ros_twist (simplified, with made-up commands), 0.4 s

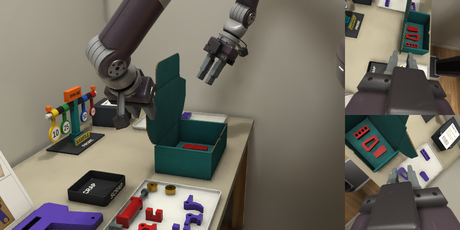R 503 -274 1020, 44 25 -86, 83 -48 28, 28. L 559 95 1015, 0 -73 -68, -100 -1 0, 27. Base. Camera 241 855 1276, 30 -90 -31, -95 -31 0

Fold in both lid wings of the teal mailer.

right_twist: {linear: {x: 0.112, y: -0.005, z: 0.058}, angular: {x: 0.04, y: 0.03, z: 0.69}}
right_gripper: {position: 0.028}
left_twist: {linear: {x: 0.000, y: -0.001, z: 0.000}, angular: {x: 0.00, y: 0.00, z: 0.00}}
left_gripper: {position: 0.027}
cmd_vel: {linear: {x: 0.000, y: 0.000}, angular: {z: 0.000}}
